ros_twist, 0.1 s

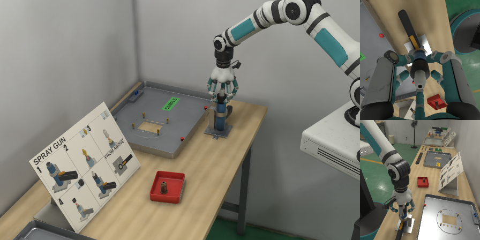R 700 0 176, 0 0 -100, -60 80 0, 53, tips 0 -35 146, 33 -11 146, 20 28 147, -21 28 147, -34 -11 147. Camera -486 1318 1191, 62 -57 -54, -67 -74 -1

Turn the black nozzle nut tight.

twist: {linear: {x: -0.001, y: -0.005, z: -0.001}, angular: {x: -0.01, y: 0.01, z: 2.01}}
gripper: {position: 0.047}
thumb: {thumb_x: 0.000, thumb_y: 0.030, thumb_z: 0.000}
index: {index_x: -0.024, index_y: 0.010, index_z: 0.005}
middle: {middle_x: -0.020, middle_y: -0.026, middle_z: 0.000}
ring: {ring_x: 0.020, ring_y: -0.024, ring_z: 0.000}
little: {little_x: 0.035, little_y: 0.010, little_z: 0.000}
